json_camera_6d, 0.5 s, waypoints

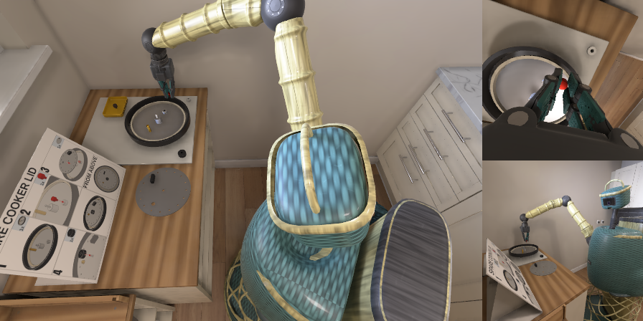R -313 -302 1081, -1 55 84, 100 -2 2, 13. Base. Camera 1672, 1 -55 -84
{"arm": {"position": [-0.313, -0.302, 1.081], "rotation": [-0.031, -0.836, 0.548, 0.999, -0.022, 0.023], "gripper": 0.013}, "base": [0.000, 0.000, 0.000]}

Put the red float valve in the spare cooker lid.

{"arm": {"position": [-0.341, -0.257, 1.089], "rotation": [-0.031, -0.833, 0.552, 0.999, -0.019, 0.029], "gripper": 0.000}, "base": [0.000, 0.000, -0.001]}
